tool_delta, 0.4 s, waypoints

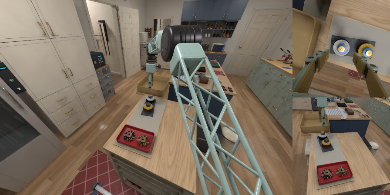R 46 491 873, 0 100 1, -19 1 -98, 84. Camera 719, 0 59 81, 100 0 0

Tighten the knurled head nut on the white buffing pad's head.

R500500473499500498505
